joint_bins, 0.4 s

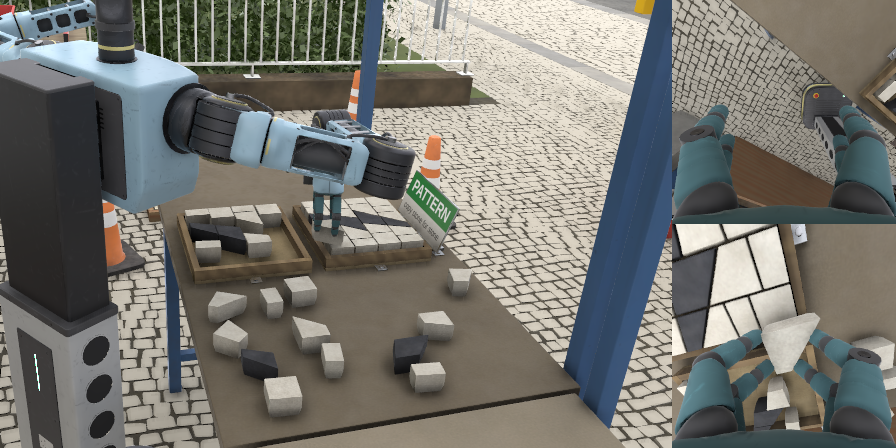R joints 72 54 -85 113 -103 86 18, 427 -199 939, 0 0 -100, -76 -65 0, 44, tips 19 -28 131, 19 32 131, -19 18 129, -19 -18 129. L joints 107 96 -93 121 -84 103 -63, 352 404 1090, 0 0 -100, 0 -100 0, 112, tips 19 66 131, 19 -66 131, -19 -66 131, -19 66 131. Torso joints 754. Base. Camera -761 -1058 1646, 74 52 -44, 60 -80 7

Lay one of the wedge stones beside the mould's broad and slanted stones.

129 59 125 101 119 139 174 68 128 128 128 128 128 128 128 128 128 128 128 128 128 128 128 128 128 128 128 255 128 128 128 128 128 128 128 128 128 128 128 128 128 128 128 128
